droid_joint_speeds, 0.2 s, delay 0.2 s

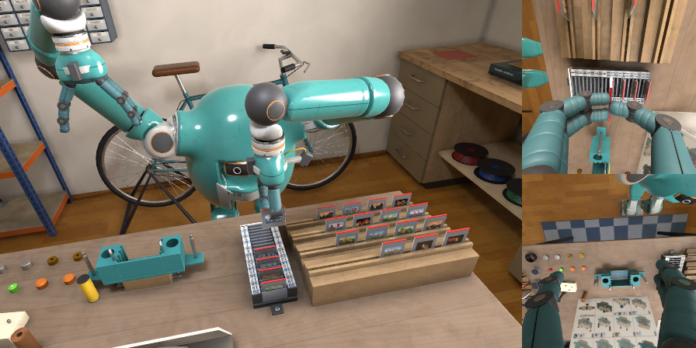R joints 45 143 22 93 -32 115 123, 311 -310 324, 0 0 -100, 0 100 0, 126, tips 0 -75 146, 12 74 147, -12 74 147. L joints 143 47 -79 85 -64 99 72, 490 19 155, 0 0 -100, 100 -1 0, 0, tips 0 9 129, 12 -6 130, -12 -6 130. Torso joints 352. Base. Camera 1010 -64 598, -83 11 -55, 17 98 -6

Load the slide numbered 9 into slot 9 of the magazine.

[0.01, -0.01, 0.00, 0.00, 0.00, 0.00, 0.00, 0.00, 0.000, 0.000, 0.000, 0.000, 0.000, 0.000, 0.000, 0.000, 0.000, -0.14, -0.01, -0.06, 0.19, -0.12, -0.18, 0.11, 1.00, 0.000, 0.000, 0.000, 0.000, 0.000, 0.000, 0.000, 0.000, 0.000, 0.000, 0.000, 0.000, 0.00]
